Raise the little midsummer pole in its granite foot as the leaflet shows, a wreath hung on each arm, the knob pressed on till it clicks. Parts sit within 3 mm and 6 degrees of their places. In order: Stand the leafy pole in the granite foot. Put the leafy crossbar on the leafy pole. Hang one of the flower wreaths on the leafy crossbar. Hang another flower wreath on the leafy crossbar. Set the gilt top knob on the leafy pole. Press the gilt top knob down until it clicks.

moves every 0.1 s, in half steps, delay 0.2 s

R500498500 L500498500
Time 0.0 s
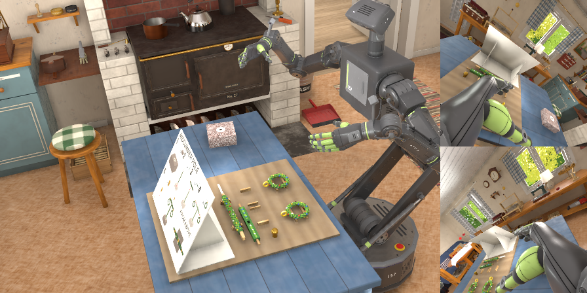C533 R519722744508524403401488489096t515488623i521606624m504606625r487607622l472604602e575772827 L569733615443530576579493562096t515512623i521394624m504394625r487393622l472396602e674767599

hold
Li501500500r500511501l500502501
Li502500500m501500500r500542494l502524507
Li502500500m502500500r502563467l506554496
Lr503550448l507561468
Ll505538455
Ll501511465
Ll500500486
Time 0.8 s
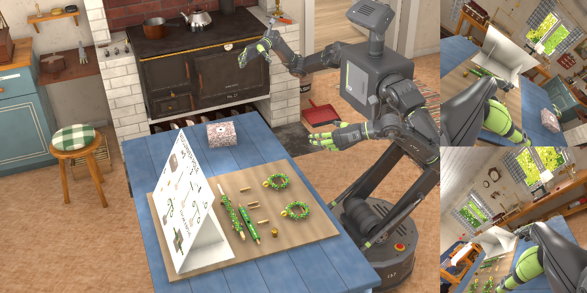C533 R519722744508524403401488489096t515488623i521606624m504606625r487607622l472604602e575772827 L569733615443530576578493562096t515512623i523395624m506394625r489457590l477451597e674767599

Lr500500495l501500495
Ll501499497 B503504494
Lr500500498l501500498 B510514479
Lr500500499l500499499 B519524463
B524530454
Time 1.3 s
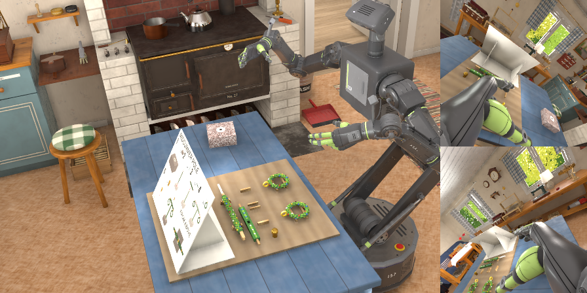C533 R520722745508524403401488489096t515488623i521606624m504606625r487607622l472604602e576772827 L568733615443530576579493561096t515512623i523394624m506394625r490460567l479462561e673767598

B522528458
R498500499 L498500499 B514519473
hold
hold
hold
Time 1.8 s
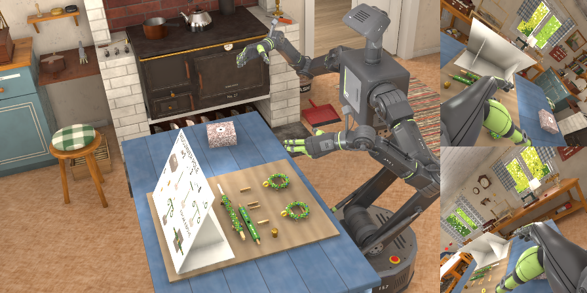C533 R516722743495525403401489503096t515488623i521606624m504606625r487607622l472604602e585772820 L547734608454530584586492550096t515512623i523394624m506394625r490460566l479461560e650767580

hold
hold
hold
hold
hold
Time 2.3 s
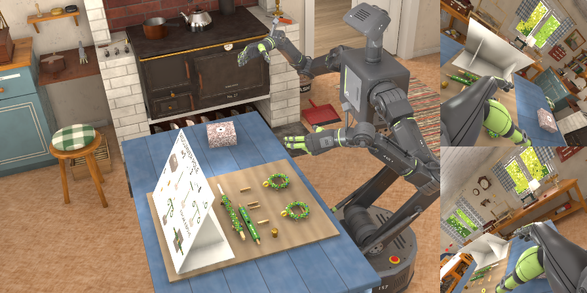C533 R518722746495524403401488503096t515488623i521606624m504606625r487607622l472604602e585773820 L549733611454530583586493550096t515512623i523394624m506394625r490460566l479461560e650767580

hold
L490514506493500502500t500490501i500514501m500511500
L479534511485502502500t500488501i500515501m500512500
L467554516477504502500t500486501i501513500m500512500
L458568520470504504500t500488500i501511500m500512500
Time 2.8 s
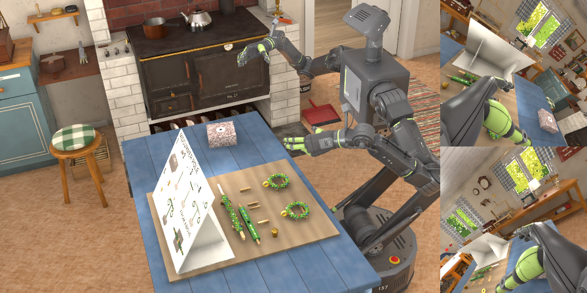C533 R518722746495524403401488503096t515488623i521606624m504606625r487607622l472604602e585772820 L548734611454532583586495550096t515510624i523398625m506396625r490460566l479461560e650767580

L451576522465502505500t500488500i500512500m500512500
L449578522464502505500t500488500i500506500m500512500
L450576518462504504500t500496500i500505500m500505500
L453570512462504502500t500497500i500503500m500505500
L456556503463502499500t500497500
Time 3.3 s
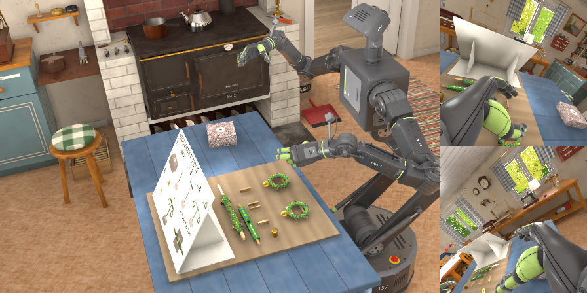C533 R518722745495524403401488503096t515488623i521606624m504606625r487607622l472604602e585772820 L536754616455552573588511546056t515489624i524419625m506417625r490460566l479461560e648763578

L457542491464502495500t500493499i500503499m500505499r500500499l500500499
L461532483463502490500t500498500i500501500m500501500r500499500
L464526480464500488500
L465520474464500488500i500499500
L466514470464500486500
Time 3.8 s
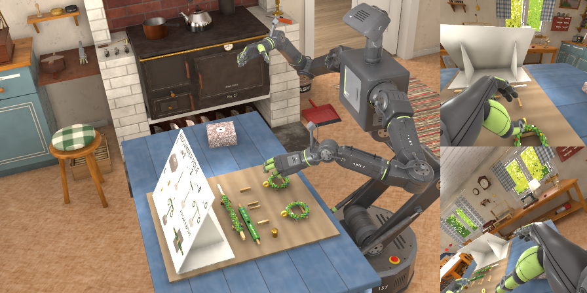C533 R518722745495524403401488503096t515488623i521606624m504606625r487607622l472604602e585772820 L524769615460575553590522537044t515483624i524424625m506423625r490460566l479461559e636760576

L469510469465500484500
L471506468467500485500
L472506466467500485500
L470504463465500483500
L470504465465500483500
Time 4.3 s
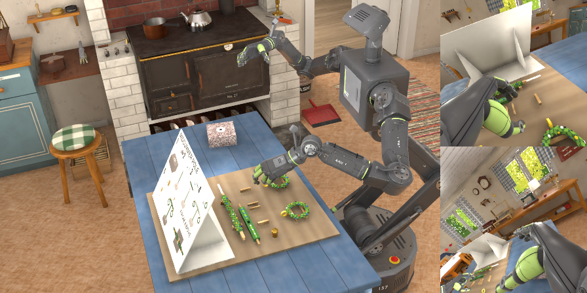C533 R517722745495524403401488503096t515488623i521606624m504606625r487607622l472604602e585772820 L515774606472592525593520529047t515484624i524423625m506422625r490459566l479461559e620762578

L469504467467500485500
L468506471467498485500
L466504472465498484500
L463502476465498484500
L462502480465498484500l500500501
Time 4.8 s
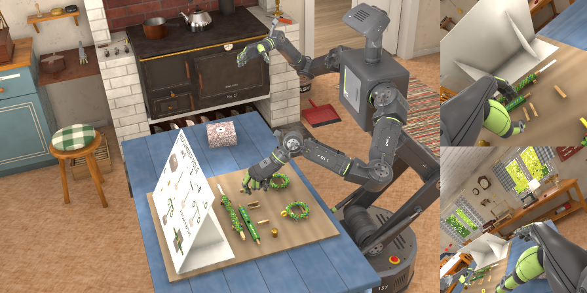C533 R517722745495524403401488503096t515488623i521606624m504606625r487607622l472604602e585772820 L507777595487599495596513524047t515484624i524423625m506422625r490459566l479461559e605760583

L459502483467498485500
L456502486467496485500
L453500492465496484500
L452500495466496487500
L452498500468496487500
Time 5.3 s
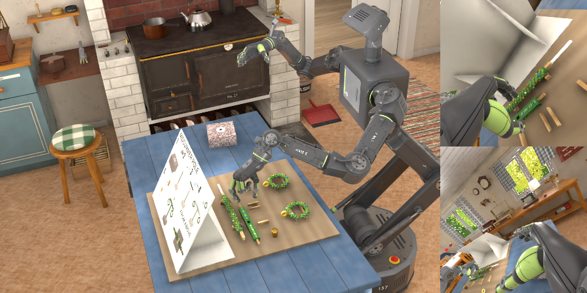C533 R517722746495524403401488503096t515488623i521606624m504606625r487607622l472604602e585773820 L497778589503594465597506524047t515484624i524423625m506422625r490459566l479461560e589756591

L456498503470496488500
L464496505477496492500
L474496504485498496500
L487498501492500498500
hold
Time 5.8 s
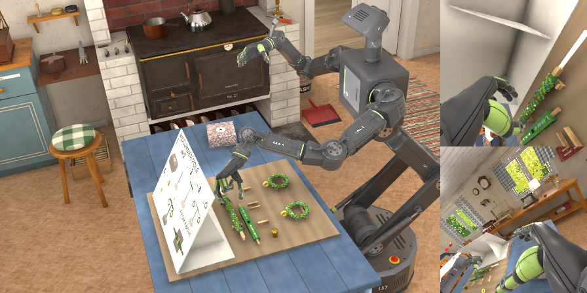C533 R517722746495524403401488503096t515488623i521606624m504606625r487607622l472604602e585773820 L485777588516579441596500527047t515484624i524423625m506422625r490459566l479461560e574751605

hold
hold
hold
L502498501
R502496499 L504496501
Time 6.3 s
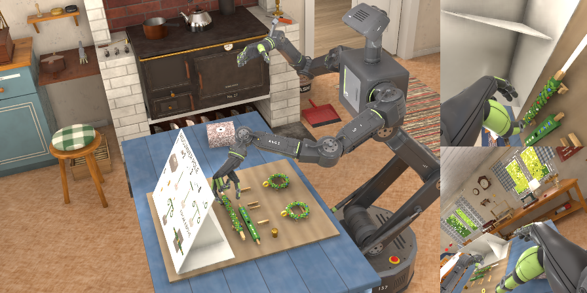C533 R517722746495524403401488503096t515488623i521606624m504606625r487607622l472604602e585773820 L483777588517577439596500527047t515484624i524423625m506422625r490459566l479461560e572750608

R505496497
hold
hold
hold
L504510493t500495500i500504500m500505500
L507522487498498499500
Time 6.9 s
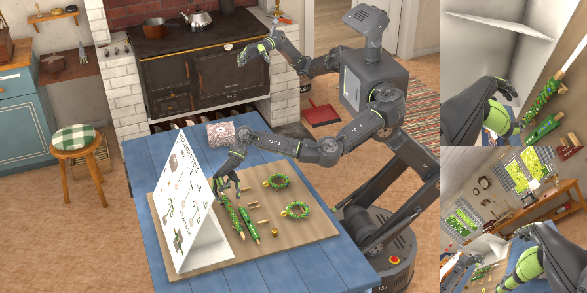C533 R518722745495524403401488503096t515488623i521606624m504606625r487607622l472604602e585772820 L483777588517577439596500527047t515484624i524423625m506422625r490459566l479461560e572750607

L508534484t500495500i500504500m500505500
L507538483t500496500i500504501m501504500
L507538483t500499500i500500501m500501500
L506538485t500491498i499504499m500505498r500500498l500500499
L506530487t500499500i500502500m500501500r500501500
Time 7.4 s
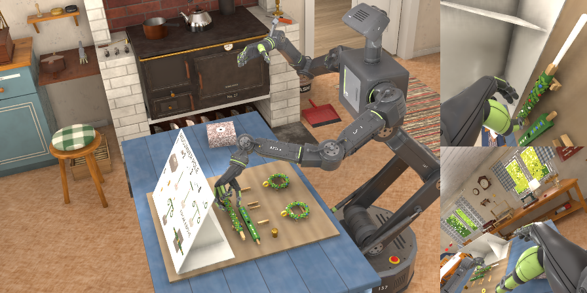C533 R518722745495524403401488503096t515488623i521606624m504606625r487607622l472604602e585772820 L484785585518577438596500528035t515478625i524428626m506429625r490459566l479461560e573754607

L506522491t500493499i500506499m500504499r500500499
Lt501488498i500508499m500506499r500500497l501500497
L502502499t500502500i500499500m500499500r500500501l501500500
Lm500496501r500500501
Lt499509502l500500502
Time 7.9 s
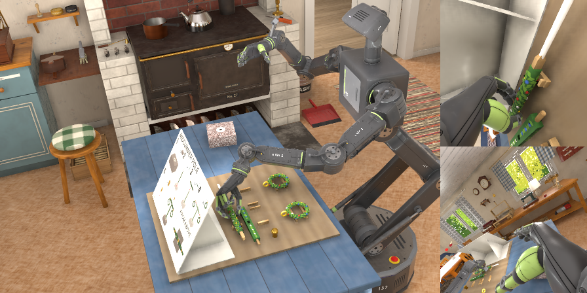C533 R518722745495524403401488503096t515488623i521606624m504606625r487607622l472604602e585772820 L485791582518577438596500528018t516468623i523435625m506435624r490460564l479461558e575757606

Lt500504501
Lt500495500i500504500m500504500
Lt500493500
Li500505500m500505500
Lt500495500i500505500m500504500
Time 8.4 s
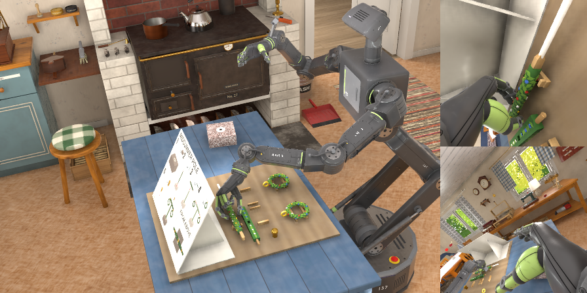C533 R518722745495524403401488503096t515488623i521606624m504606625r487607622l472604602e585772820 L485791582518577438596500528027t515474624i524432625m506432625r490460566l479461559e575757606

Lt500496500i500505500m500504500
Lt500498500i500505500m501500500
Lt500497499i500501500m500501500
Lt501491497i499503498m500503498r500500499l500500499
Lt501486496i499505498m499507498r500500497l501500497
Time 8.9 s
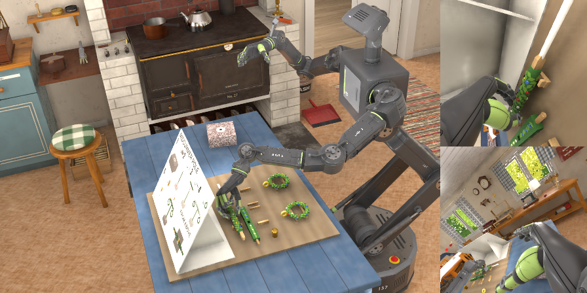C533 R518722745495524403401488503096t515488623i521606624m504606625r487607622l472604602e585772820 L485791582518577438596500528018t515470625i524438626m507436625r490460566l479461559e575757606

Lt501485495i499507497m499507497
L502496499t501486496i499507498r500500497l501499497
L502486499r500500497l500500497e497488497
L502474501
L502462501r500500497l500500498
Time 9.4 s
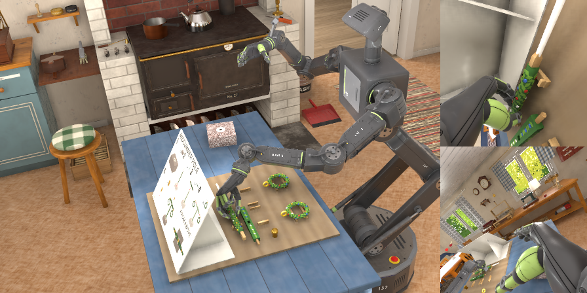C533 R518722745495524403401488503096t515488623i521606624m504606625r487607622l472604602e585772820 L485791582518577438596500528015t515468624i524438625m506437625r490460562l479460556e575757606

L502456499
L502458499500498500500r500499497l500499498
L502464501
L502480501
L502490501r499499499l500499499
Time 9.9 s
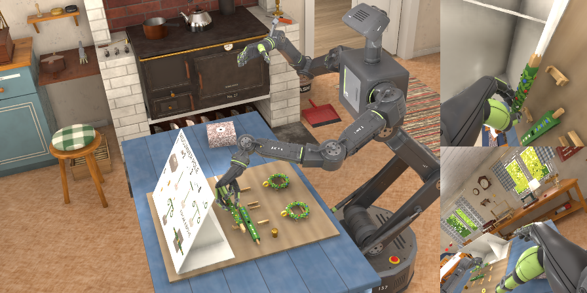C533 R518722745495524403401488503096t515488623i521606624m504606625r487607622l472604602e585772820 L485781582518577438596500528015t515468624i524438625m506437625r491459558l479460553e574752605

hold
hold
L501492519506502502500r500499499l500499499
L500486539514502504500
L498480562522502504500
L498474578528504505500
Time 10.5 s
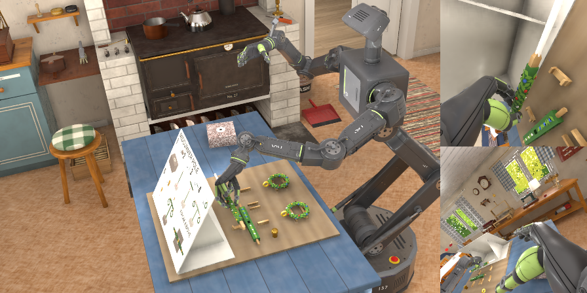C533 R518722745495524403401488503096t515488623i521606624m504606625r487607622l472604602e585772820 L485779584518578439596500528015t515468624i524438625m506437625r490458557l478459551e574751605

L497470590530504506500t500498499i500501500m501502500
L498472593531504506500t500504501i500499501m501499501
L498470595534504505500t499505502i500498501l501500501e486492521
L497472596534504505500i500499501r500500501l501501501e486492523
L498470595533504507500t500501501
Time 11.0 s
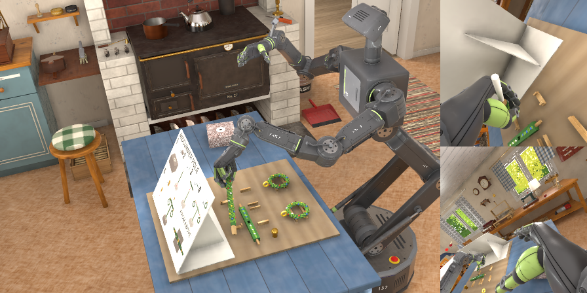C533 R518722746495524403401488503096t515488623i521606624m504606625r487607622l472604602e585772820 L483774606512591460597498524000t516457621i523443624m506443623r490457556l478458551e571751609

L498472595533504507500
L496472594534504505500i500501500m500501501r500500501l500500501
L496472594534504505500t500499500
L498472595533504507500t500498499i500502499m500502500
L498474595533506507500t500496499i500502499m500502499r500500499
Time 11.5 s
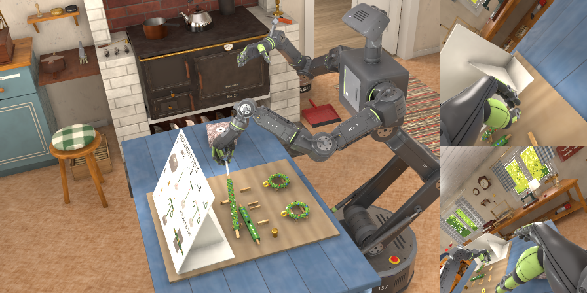C533 R518722746495524403401488503096t515488623i521606624m504606625r487607622l472604602e585772820 L481767633505599489598497520003t516460623i523443625m506441624r490458557l479459552e567750616

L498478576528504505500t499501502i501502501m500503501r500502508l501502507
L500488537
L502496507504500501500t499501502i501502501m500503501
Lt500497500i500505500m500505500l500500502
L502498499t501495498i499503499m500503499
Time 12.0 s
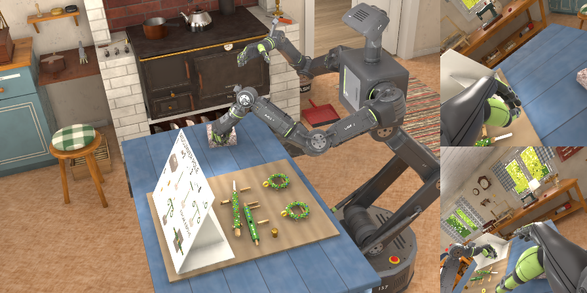C533 R518722746495524403401488503096t515488623i521606624m504606625r487607622l472604602e585772820 L480761655501599513599497516000t515460624i524445625m506444625r490460564l479461558e564751624

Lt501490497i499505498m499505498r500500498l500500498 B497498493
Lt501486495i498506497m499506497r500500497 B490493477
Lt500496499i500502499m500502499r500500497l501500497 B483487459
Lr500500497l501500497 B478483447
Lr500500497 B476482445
